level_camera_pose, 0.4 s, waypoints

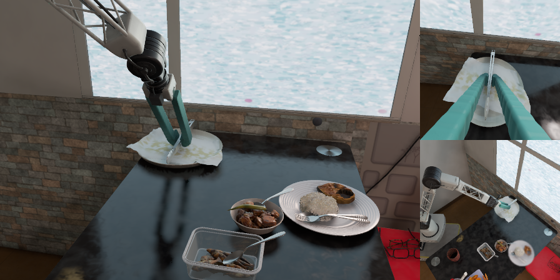R -98 524 1181, 13 80 58, 98 0 -22, 12. Camera 1324, 0 41 91, 100 -1 0
R476631545513580558598500478012

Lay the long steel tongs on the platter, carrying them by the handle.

R476631545513580558598500478052
